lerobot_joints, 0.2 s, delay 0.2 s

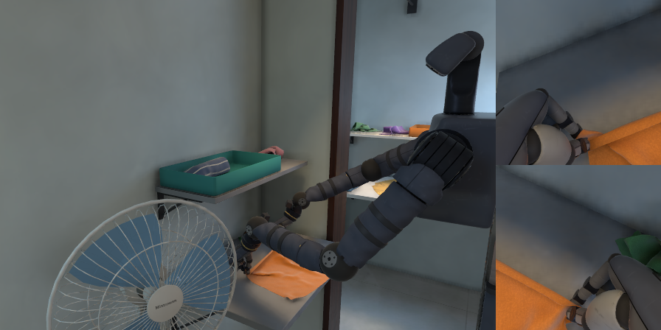R joints 58 25 -86 56 80 -32 30, 638 -97 788, -20 39 -90, 98 15 -16, 0, tips 14 40 125, 17 52 126, 6 45 63, -10 43 56, -22 42 51. L joints 33 14 -30 68 25 -61 33, 634 131 796, -13 -29 -95, -98 -10 16, 0, tips 16 -44 124, 16 -54 126, 6 -45 63, -10 -43 56, -22 -42 51. Torso joints 763. Base. Camera 19 1109 1419, 52 -83 -21, -85 -53 0
{"right_j1.pos": 58.5, "right_j2.pos": 24.7, "right_j3.pos": -86.1, "right_j4.pos": 56.2, "right_j5.pos": 79.8, "right_j6.pos": -31.6, "right_j7.pos": 29.6, "right_grip.pos": 0, "right_thumb_x.pos": 14.2, "right_thumb_y.pos": 40.0, "right_thumb_z.pos": 125.1, "right_index_x.pos": 17.1, "right_index_y.pos": 51.6, "right_index_z.pos": 125.7, "right_middle_x.pos": 6.0, "right_middle_y.pos": 44.8, "right_middle_z.pos": 62.9, "right_ring_x.pos": -10.1, "right_ring_y.pos": 43.5, "right_ring_z.pos": 55.7, "right_little_x.pos": -21.9, "right_little_y.pos": 41.8, "right_little_z.pos": 50.7, "left_j1.pos": 33.0, "left_j2.pos": 13.7, "left_j3.pos": -29.7, "left_j4.pos": 67.6, "left_j5.pos": 25.4, "left_j6.pos": -60.6, "left_j7.pos": 33.3, "left_grip.pos": 0, "left_thumb_x.pos": 15.9, "left_thumb_y.pos": -43.8, "left_thumb_z.pos": 124.3, "left_index_x.pos": 16.5, "left_index_y.pos": -53.8, "left_index_z.pos": 126.3, "left_middle_x.pos": 6.4, "left_middle_y.pos": -45.2, "left_middle_z.pos": 62.6, "left_ring_x.pos": -10.0, "left_ring_y.pos": -42.8, "left_ring_z.pos": 55.9, "left_little_x.pos": -21.9, "left_little_y.pos": -41.6, "left_little_z.pos": 50.6, "t1.pos": 762.6, "forward.pos": 0.0, "left.pos": 0.0, "turn_left.pos": 0.0}

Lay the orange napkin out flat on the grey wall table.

{"right_j1.pos": 58.5, "right_j2.pos": 22.1, "right_j3.pos": -84.0, "right_j4.pos": 50.3, "right_j5.pos": 84.5, "right_j6.pos": -33.1, "right_j7.pos": 22.4, "right_grip.pos": 0, "right_thumb_x.pos": 15.7, "right_thumb_y.pos": 53.1, "right_thumb_z.pos": 120.1, "right_index_x.pos": 19.1, "right_index_y.pos": 37.8, "right_index_z.pos": 120.2, "right_middle_x.pos": 6.0, "right_middle_y.pos": 44.3, "right_middle_z.pos": 63.2, "right_ring_x.pos": -10.2, "right_ring_y.pos": 43.1, "right_ring_z.pos": 55.7, "right_little_x.pos": -21.4, "right_little_y.pos": 41.6, "right_little_z.pos": 51.0, "left_j1.pos": 35.1, "left_j2.pos": 12.6, "left_j3.pos": -29.6, "left_j4.pos": 63.8, "left_j5.pos": 25.8, "left_j6.pos": -59.7, "left_j7.pos": 32.2, "left_grip.pos": 0, "left_thumb_x.pos": 19.6, "left_thumb_y.pos": -75.6, "left_thumb_z.pos": 107.6, "left_index_x.pos": 23.8, "left_index_y.pos": -18.7, "left_index_z.pos": 107.1, "left_middle_x.pos": 6.4, "left_middle_y.pos": -44.5, "left_middle_z.pos": 63.2, "left_ring_x.pos": -9.9, "left_ring_y.pos": -42.4, "left_ring_z.pos": 56.0, "left_little_x.pos": -21.4, "left_little_y.pos": -41.3, "left_little_z.pos": 50.7, "t1.pos": 762.6, "forward.pos": -0.1, "left.pos": 0.0, "turn_left.pos": 0.0}
